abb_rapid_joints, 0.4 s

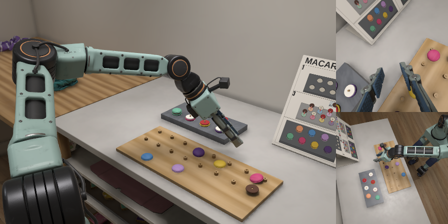R joints -51 69 -79 97 -123 -42 23, 641 -104 883, 34 -50 -79, -84 -54 -1, 43. Torso joints 275. Camera -259 -383 1421, 78 43 -44, 47 -88 -3
MoveAbsJ [-51.1,69.3,-79.1,97.1,-122.9,-41.6,22.8], vmax, fine, tool0;
g_MoveTo 42.9;
Set_torso [275.1];

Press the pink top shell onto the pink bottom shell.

MoveAbsJ [-49.0,73.9,-83.9,103.2,-124.5,-46.1,34.5], vmax, fine, tool0;
